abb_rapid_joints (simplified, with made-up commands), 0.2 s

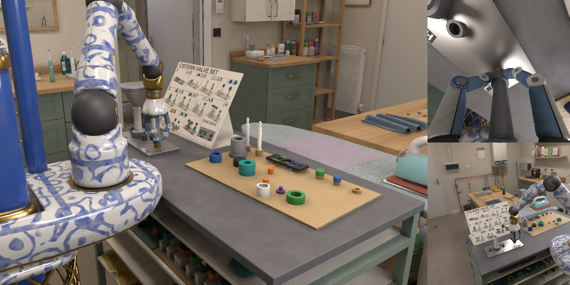R joints -62 35 -22 105 18 43 99, 380 328 48, 0 0 -100, 37 -93 0, 23, tips 0 -18 145, 21 5 146, -12 15 145. Torso joints 585. Base. Camera -250 -947 503, 54 78 -32, 82 -57 0
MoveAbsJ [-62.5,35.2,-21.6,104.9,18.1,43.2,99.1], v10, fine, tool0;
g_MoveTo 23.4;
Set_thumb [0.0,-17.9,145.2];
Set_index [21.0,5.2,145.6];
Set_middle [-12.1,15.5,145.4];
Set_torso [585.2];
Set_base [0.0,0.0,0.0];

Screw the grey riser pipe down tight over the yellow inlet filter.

MoveAbsJ [-64.4,35.8,-24.1,104.7,20.2,43.7,108.0], v50, fine, tool0;
g_MoveTo 8.3;
Set_thumb [0.0,5.0,132.6];
Set_index [-15.2,-5.4,122.6];
Set_middle [11.9,-11.5,123.4];
